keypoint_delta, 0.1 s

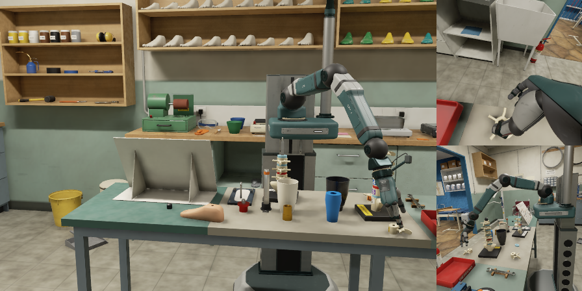R 601 478 1292, 51 86 10, -44 35 -83, 41, tips 16 8 125, 16 84 126, 7 44 74. Base. Camera 546, 0 18 98, 100 0 0

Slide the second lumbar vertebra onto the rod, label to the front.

R470513551507507464508484447t500500500i500500500m500500500
